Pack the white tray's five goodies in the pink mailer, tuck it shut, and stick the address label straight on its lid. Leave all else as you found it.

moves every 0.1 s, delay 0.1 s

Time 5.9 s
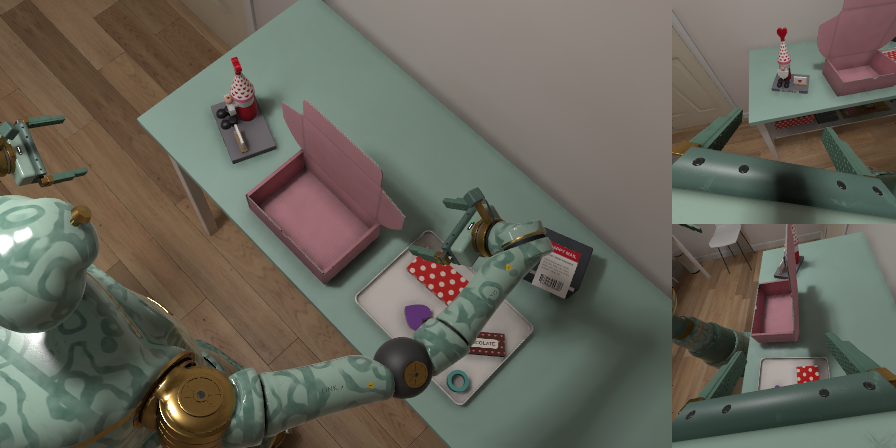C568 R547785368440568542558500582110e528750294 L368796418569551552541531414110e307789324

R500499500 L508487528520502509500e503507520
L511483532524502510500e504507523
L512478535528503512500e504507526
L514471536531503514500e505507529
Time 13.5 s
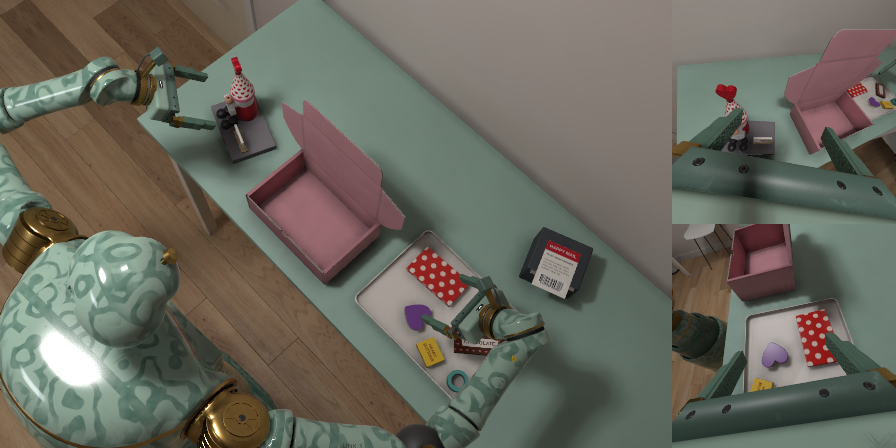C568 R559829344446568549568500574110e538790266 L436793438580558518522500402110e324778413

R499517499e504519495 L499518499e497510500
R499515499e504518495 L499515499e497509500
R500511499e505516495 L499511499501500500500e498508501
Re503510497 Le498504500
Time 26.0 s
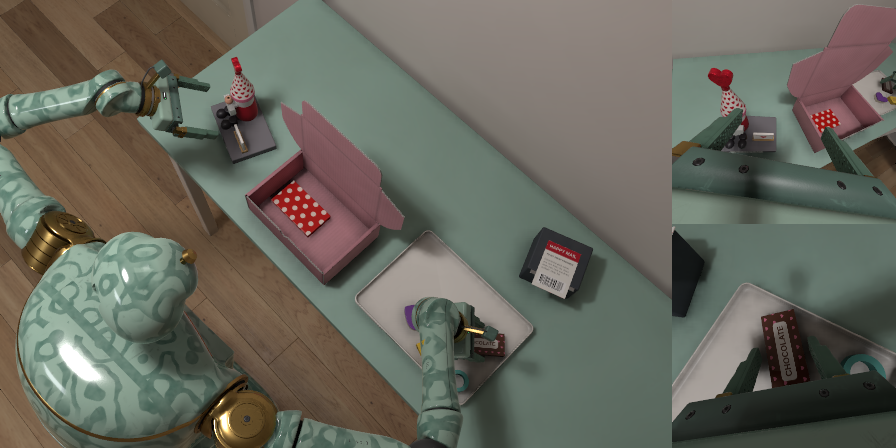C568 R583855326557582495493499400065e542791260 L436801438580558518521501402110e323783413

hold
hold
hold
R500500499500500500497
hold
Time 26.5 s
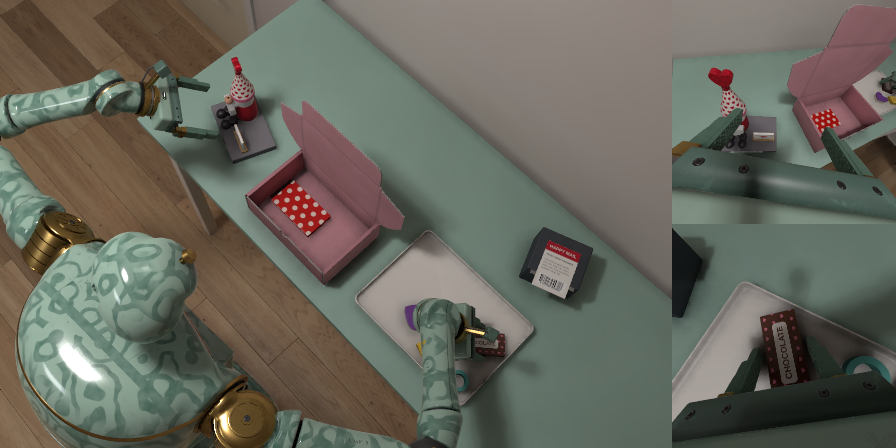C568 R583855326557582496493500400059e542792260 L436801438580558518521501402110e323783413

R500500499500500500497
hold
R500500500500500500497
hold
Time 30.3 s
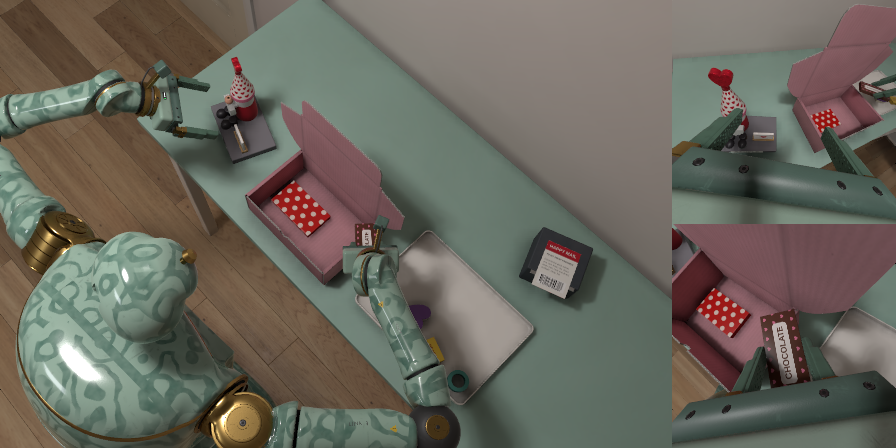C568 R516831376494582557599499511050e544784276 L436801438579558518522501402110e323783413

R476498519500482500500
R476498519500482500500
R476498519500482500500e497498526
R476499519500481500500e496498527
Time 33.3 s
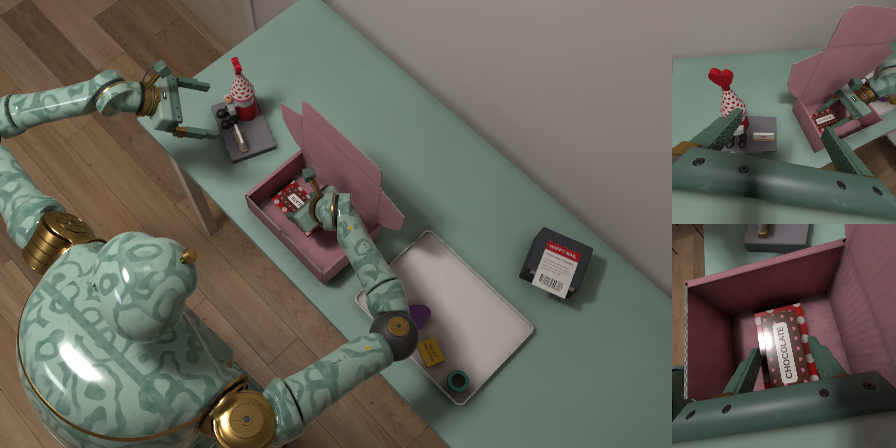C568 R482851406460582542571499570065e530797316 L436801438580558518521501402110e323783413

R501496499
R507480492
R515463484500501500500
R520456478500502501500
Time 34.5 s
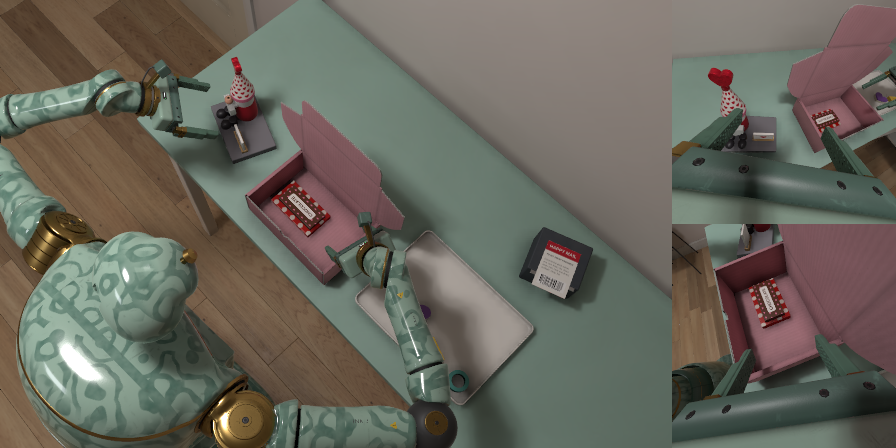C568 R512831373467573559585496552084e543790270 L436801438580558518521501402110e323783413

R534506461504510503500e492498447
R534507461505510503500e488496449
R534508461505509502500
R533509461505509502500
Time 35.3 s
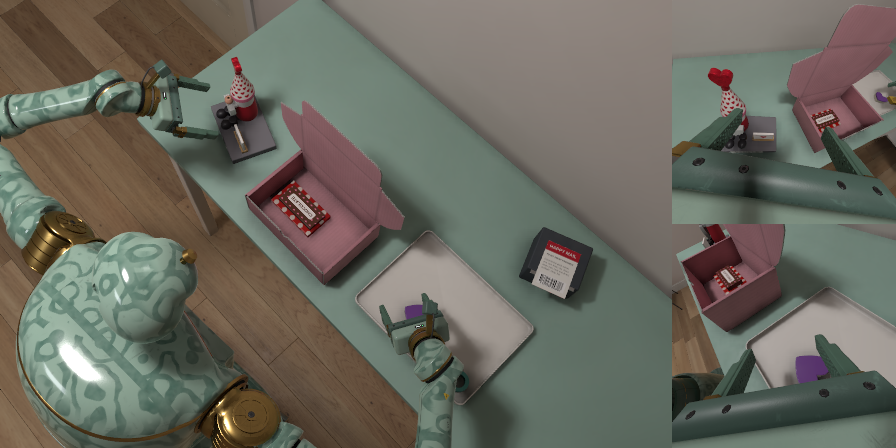C568 R542838340481561577597498525084e531785231 L436801438580558518521501402110e323783413

R531508464505509502500
R520505477
R507502492501502501500
R500500500
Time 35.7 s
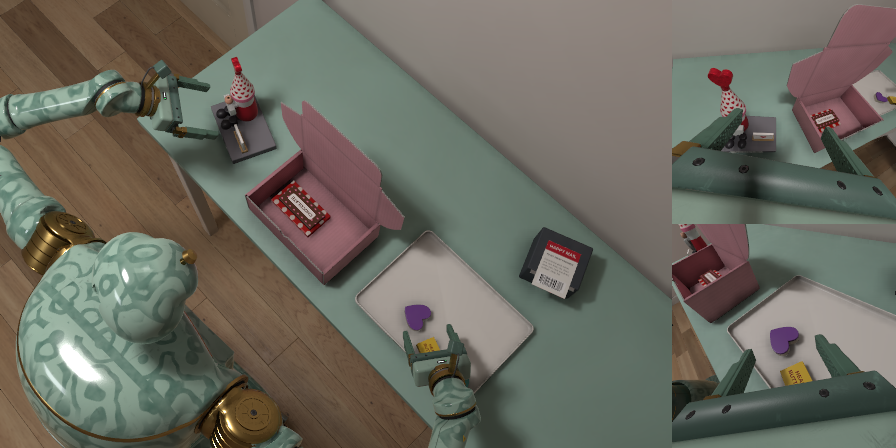C568 R551840330487557581599500517084e527783226 L436801438580558518521501402110e323783413

hold
hold
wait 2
R499500501
hold
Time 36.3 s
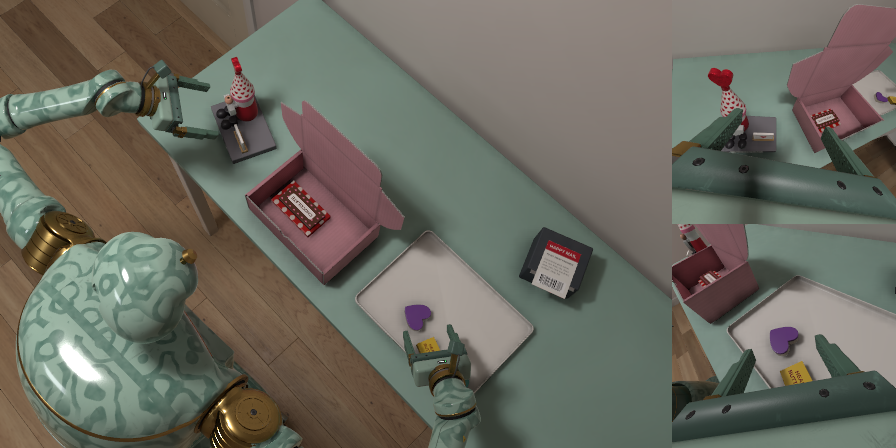C568 R551840330487557581599500516084e527783226 L436801438580558518521501402110e323783413

R499500500
hold
hold
R496511512500499500497
R494523525
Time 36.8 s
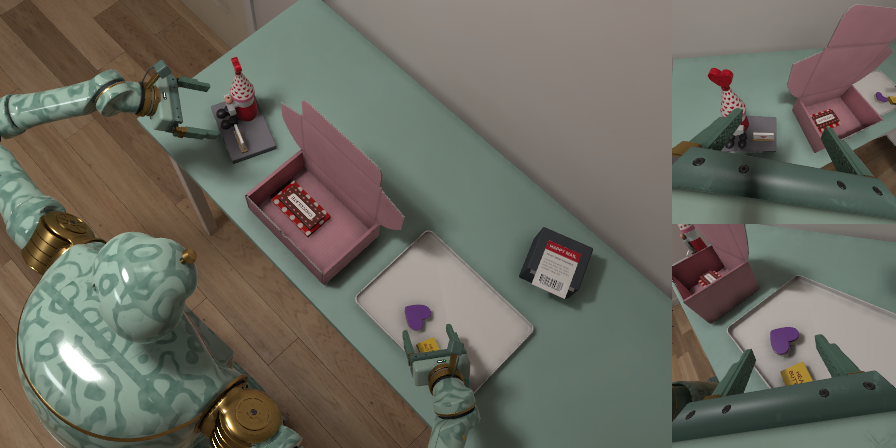C568 R551841330487557581599500516083e528784228 L436801438580558518521501402110e323783413

R494528529500500500497
R494526527
R495519519500501499497
R497513511
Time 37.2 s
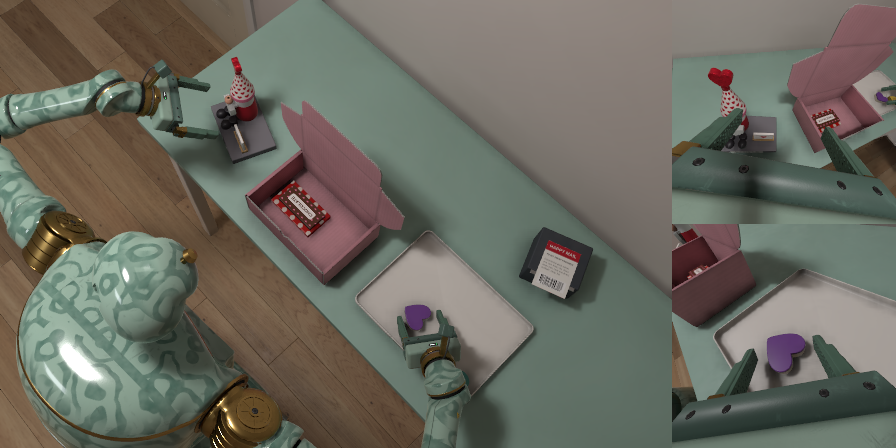C568 R548852343486557581598500517075e534792237 L436801438579558518522501402110e323783413

R499506505500500500497
hold
hold
R499501499499500500497
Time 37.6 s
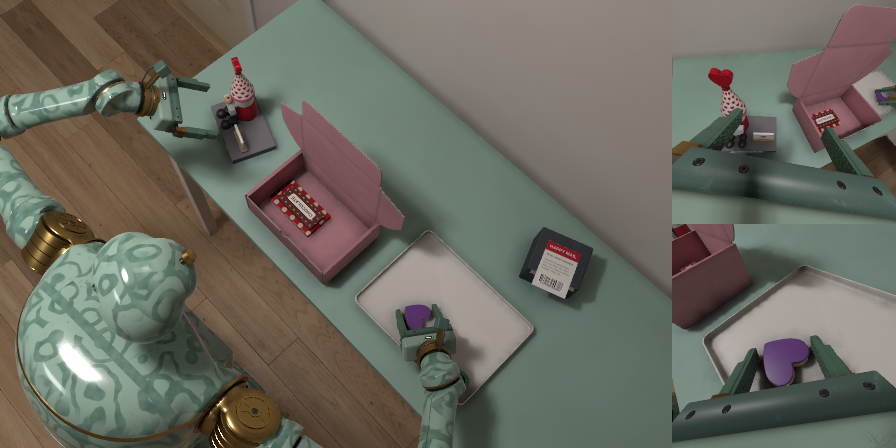C568 R548854345486557581599499517072e534793238 L436801438580558518521501402110e323783413

hold
R500501499500500500497
hold
R500501499499500501497
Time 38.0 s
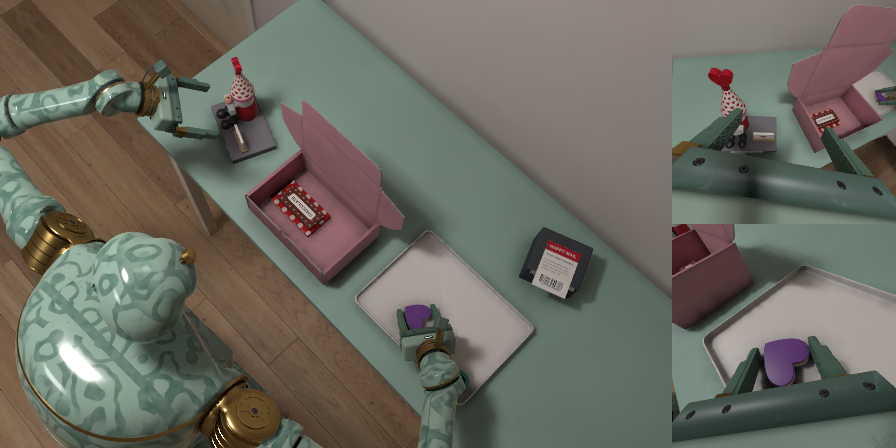C568 R547854345487557581599499517066e534793238 L436801438580558518521501402110e323783413

hold
R500501499500500500497
hold
R499501499499500500497
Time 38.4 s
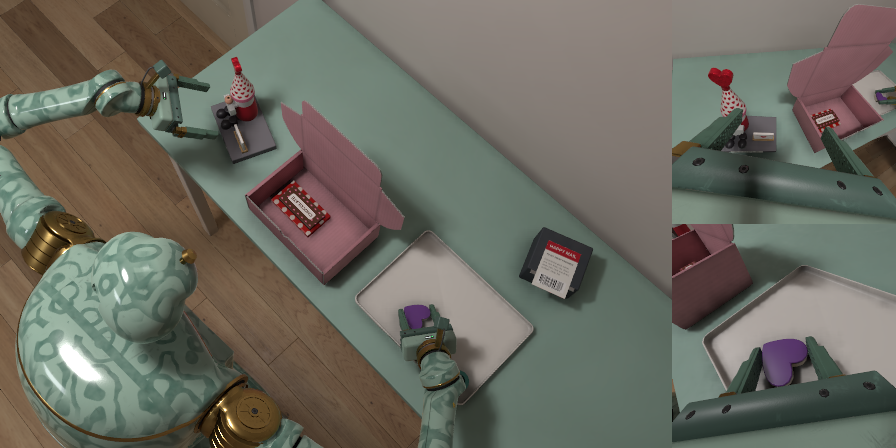C568 R548854345487557581599499517060e534793238 L436801438580558518521501402110e323783413

hold
R499501500500500501497
hold
R499498500
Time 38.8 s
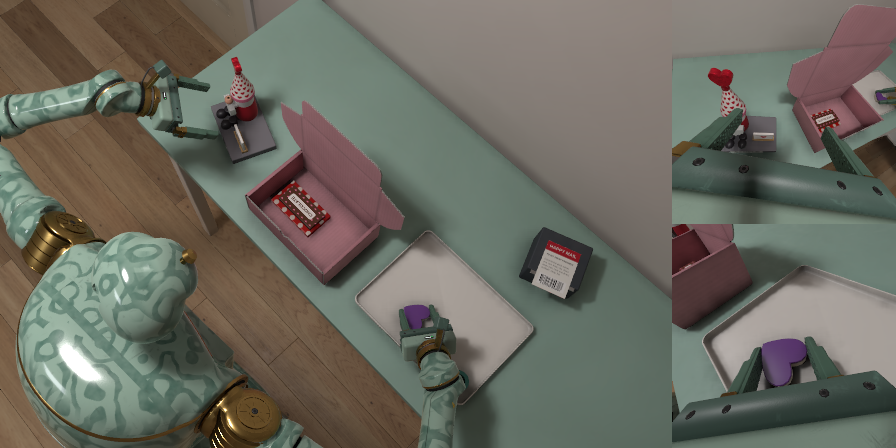C568 R548854345487557581599499517057e534792238 L436801438580558518521501402110e323783413

R496481502499499500500
R492463507500498500500
R482462517500496500500
R472472526500494500500e508495514
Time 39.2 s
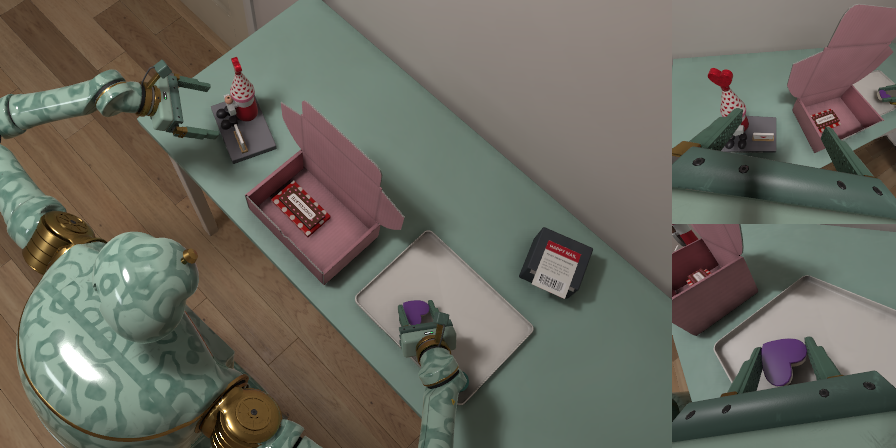C568 R545844347485557581598500519057e534789238 L436801438580558518521501402110e323783413

R467478532500493500500
R465480533500492500500
R464482533501492500500
R464483533501493500500
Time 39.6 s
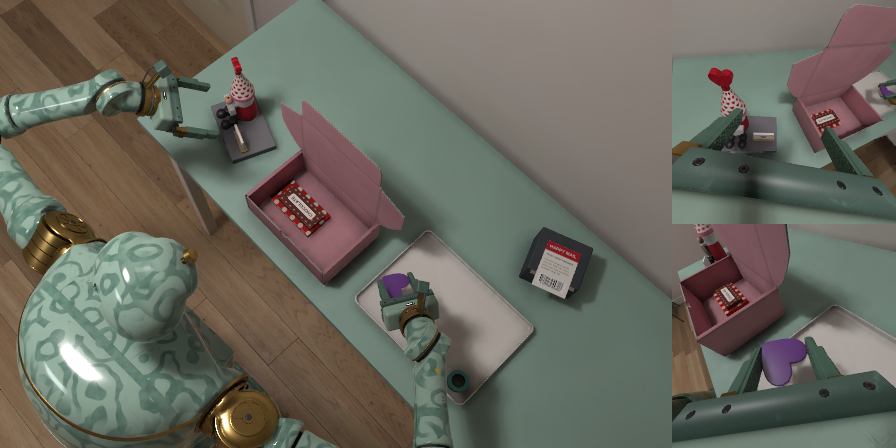C568 R530835361476558578596499529057e539789249 L436801438580558518522501402110e323783413

R464486534500493500500
R464489534500493500500e509498539
R464492534500493500500e507498541
R463495534501493500500e505500543
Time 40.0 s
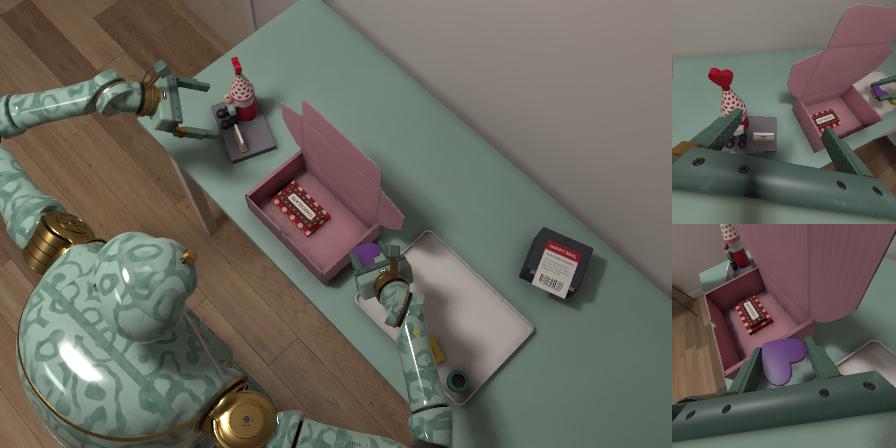C568 R514830375468558575592499540057e543789266 L436801438579558518522501402110e323783413

R463498534501494501500
R462498535500493500500
R463498534500493500500
R463499534501493500500
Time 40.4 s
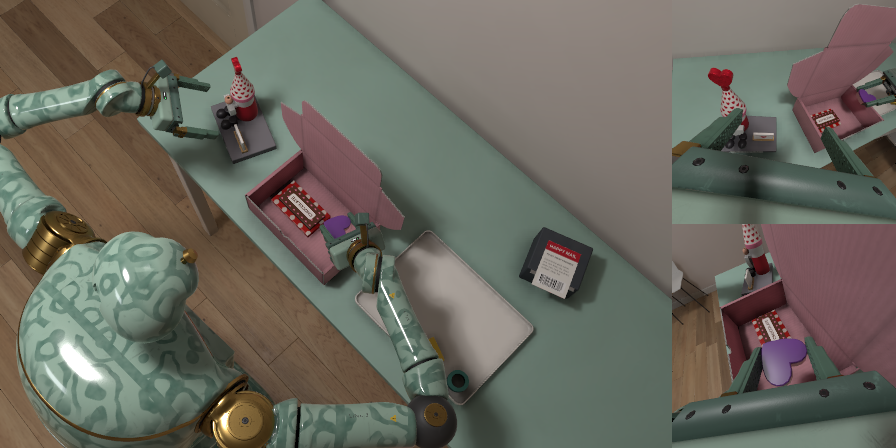C568 R498829390460558571587499549057e543790286 L436801438579558518522501402110e323783413

R465504534501494500500
R468511534501495500500
R472520533500497500500e484511540
R477526529e483513535
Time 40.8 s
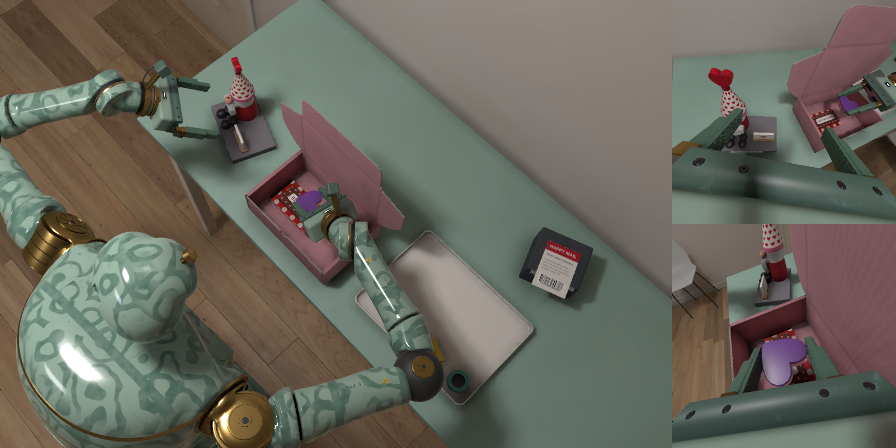C568 R483833406454557568582499557057e537794305 L436801438579558518522501402110e323783413

R487518516501500500500e490510519
R497507504
hold
R501499499
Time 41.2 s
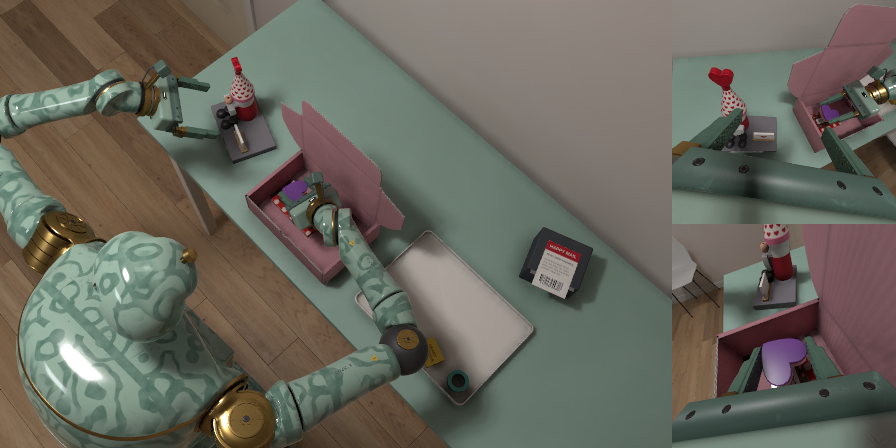C568 R478839412453557568582499557057e534796310 L436801438580558518521501402110e323784413

hold
hold
R501500499
hold
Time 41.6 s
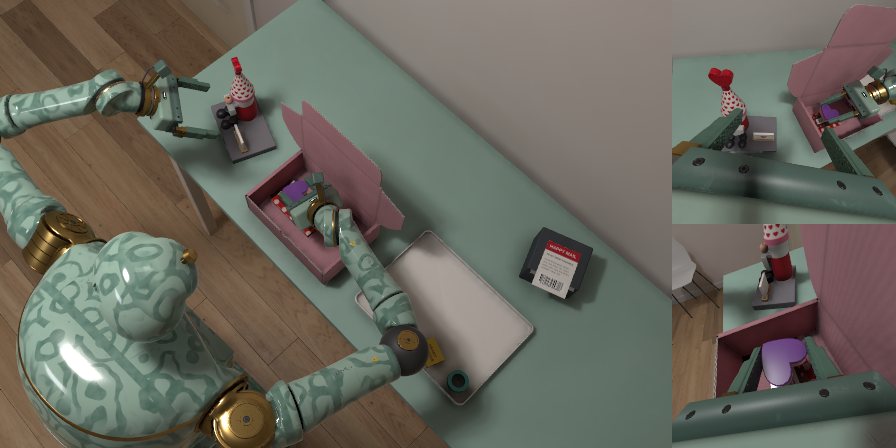C568 R478839412454557568582499557057e534796310 L436801438580558518521501402110e323784413

hold
hold
Re498509499
Re496523496
Re493533494
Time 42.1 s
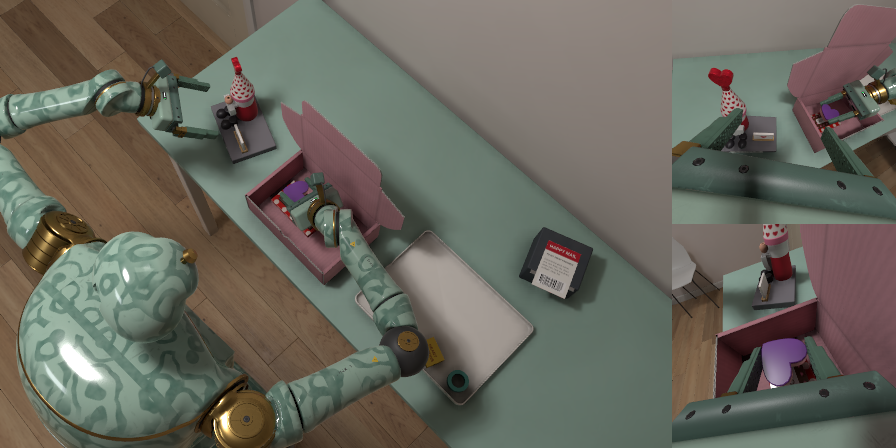C568 R479839412454557568582499557057e533801309 L436801438580558518521501402110e323783413

Re490536495
R499500499500500500500e487535496
Re484536497
R499500500500500500500e481534499
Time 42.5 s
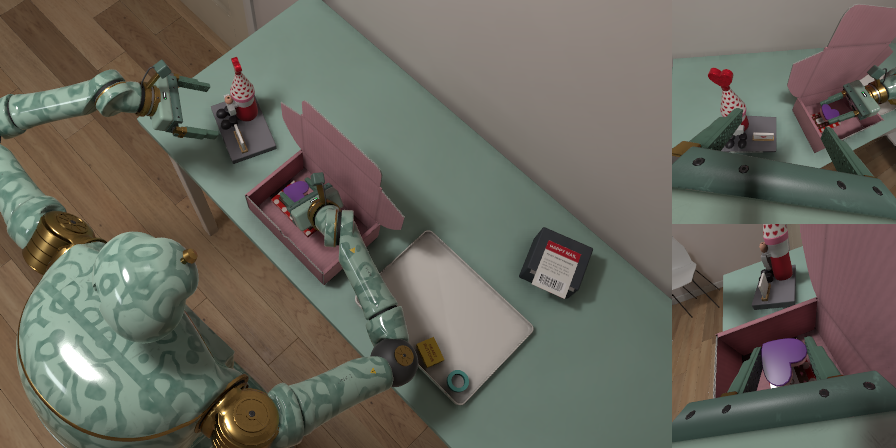C568 R479839411454557568582499557057e528816306 L436801438580558518521501402110e323783413

Re478533500
Re476531501
R499500499e474530503
Re480521503
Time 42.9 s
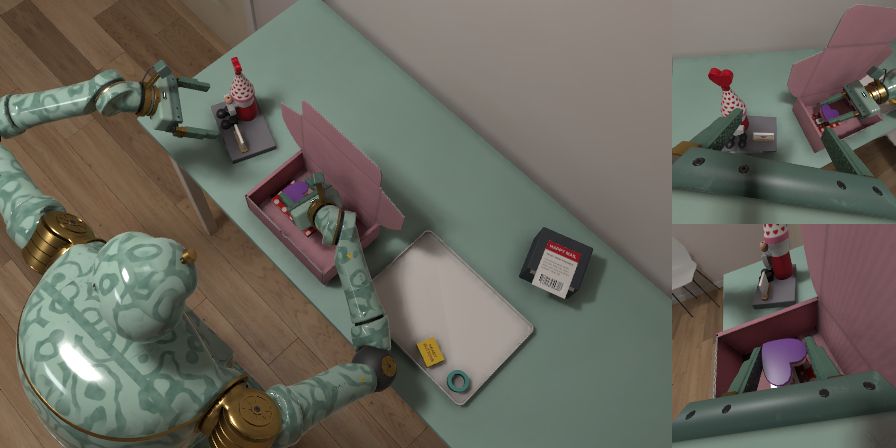C568 R479839412454557568582499557057e518830307 L436801438580558518521501402110e323783413

hold
R499499500500500500500
hold
hold
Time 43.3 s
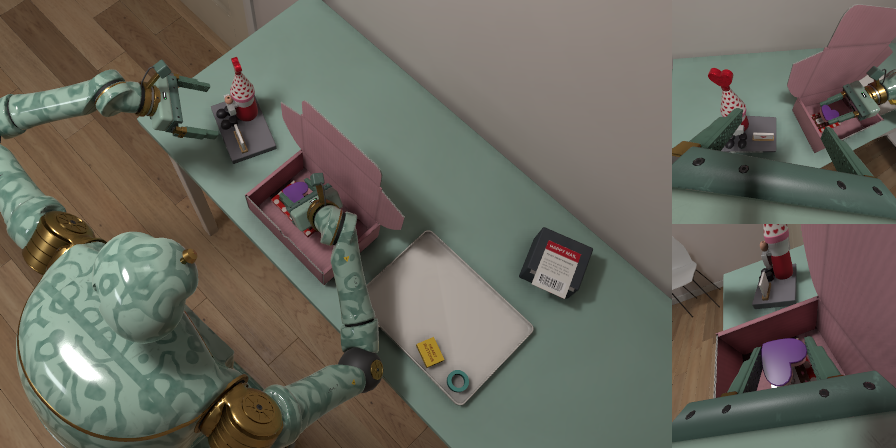C568 R479839411454557568582499557057e516832307 L436801438580558518521501402110e323783413

R495511506
R491522512
R491521510
R495514504
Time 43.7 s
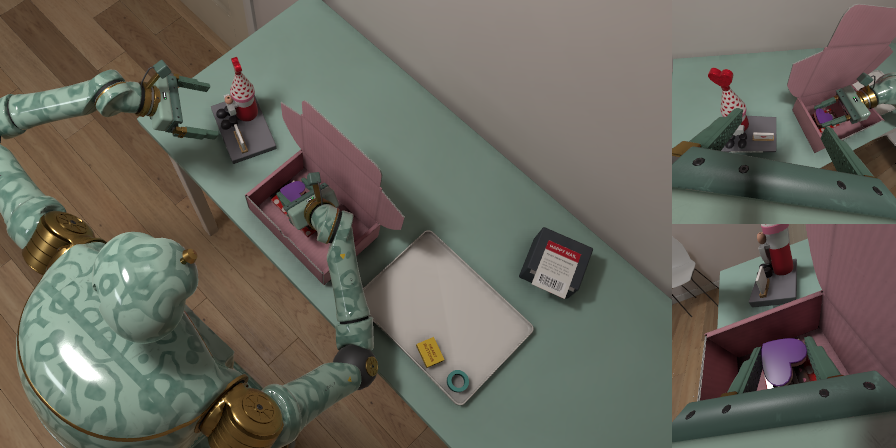C568 R476846415453557568582499557057e512834309 L436802438579558518522501402110e323783413

R499507501
R500502500500500500515
hold
hold
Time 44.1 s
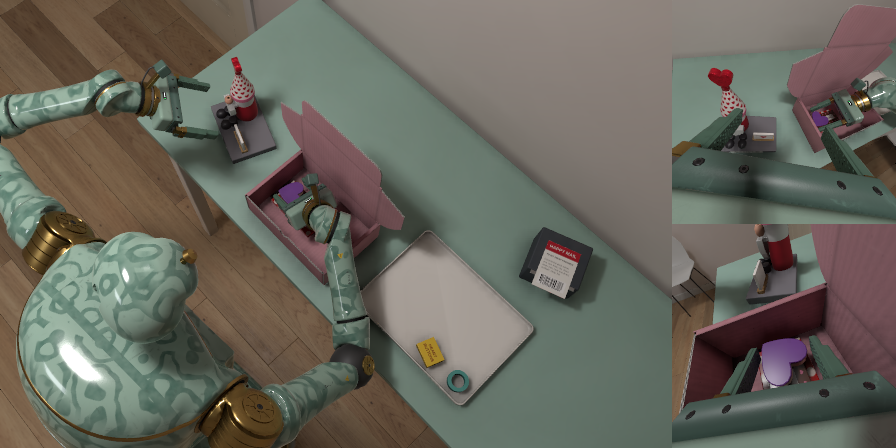C568 R476848416454557568582499557072e511835309 L436801438580558518521501402110e323783413

hold
R501496498
R509481490500501500500
R518466481500502500497
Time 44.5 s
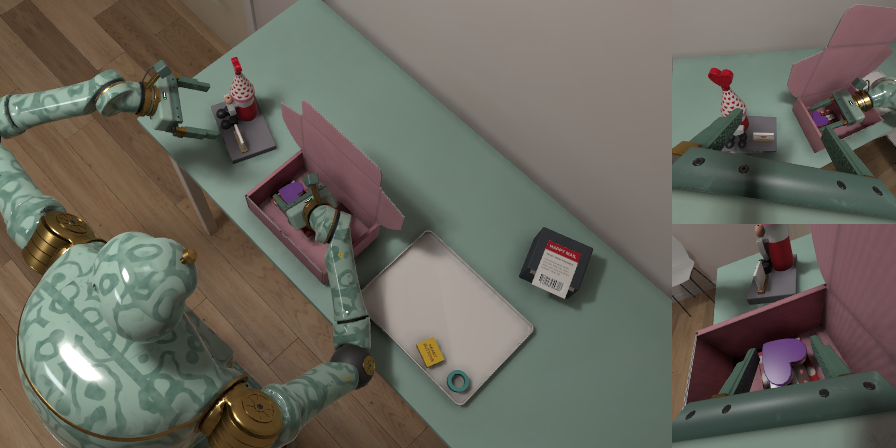C568 R477845414454557568582499557072e513834308 L436801438580558518521501402110e323783413

R523461475500503500500e521489483
R525465471500504500497
R527477465500508500500
R529488459500513500497
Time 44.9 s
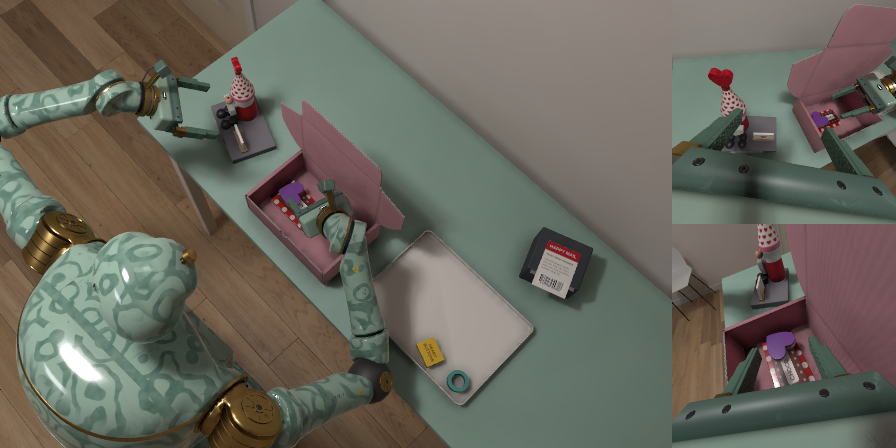C568 R488831401460557572587499550066e522830298 L436801438580558518521501402110e323783413

R530496456500515500500
R530499455500515500497
R530501456500514500500e502503448
R530502455500514500500
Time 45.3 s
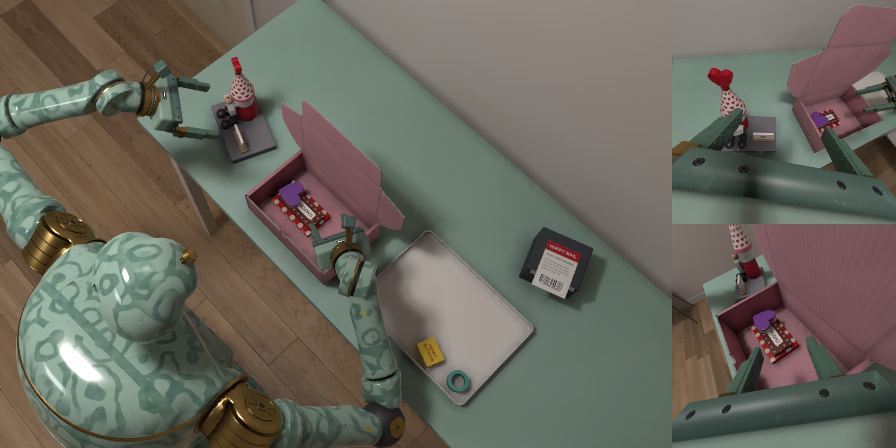C568 R501830382477557579596498529060e526831275 L436801438580558518521501402110e323783413

R530502455500515500500
R530503455500516500500
R530504455500516500500
R530505455500515500500
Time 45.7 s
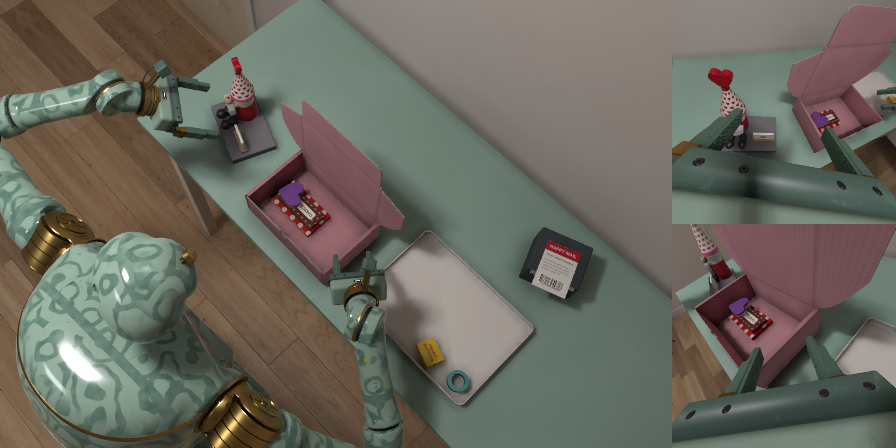C568 R514831363495556583600499507060e524828251 L436801438580558518521501402110e323783413

R531506454500515500500e484484446
R532507453500516500500e479484448
R531507453500516500500e473486453
R530507454499515500500e468492460
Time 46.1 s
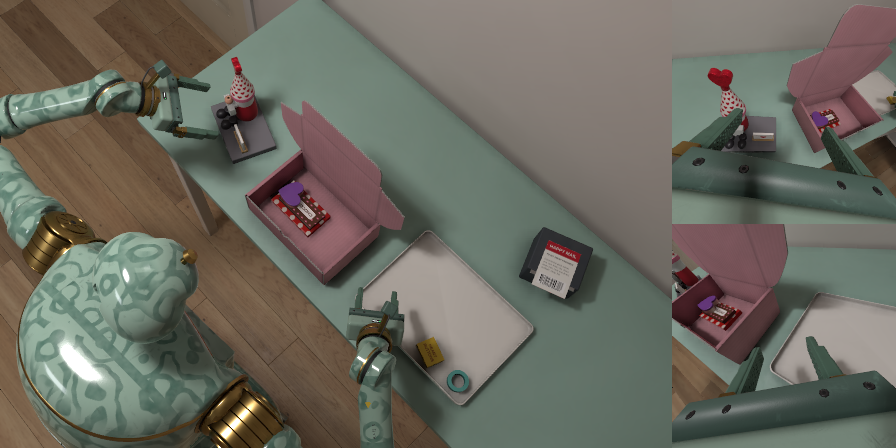C568 R528834344513556582599500484060e515821229 L436801438580558518521501402110e323783413

R530507454499515500500e463499467
R531507452500516499500e458504472
R531508451500517499500e457505477
R531508451499517500500
